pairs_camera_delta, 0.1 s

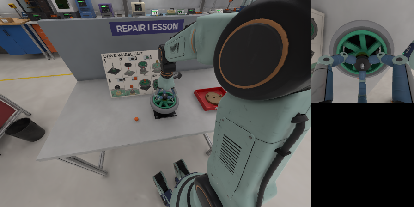R 56 -39 614, 0 66 75, 3 75 -66, 31, tips 0 -23 132, 21 12 132, -20 12 132. Base. Camera 556, 0 -66 -75

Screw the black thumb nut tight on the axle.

rotation rx=+0.0 ry=+4.3 rz=+4.9 grip=-16 thumb thumb_x=+0 thumb_y=+14 thumb_z=-9 index index_x=-19 index_y=-11 index_z=-15 middle middle_x=+19 middle_y=-11 middle_z=-15
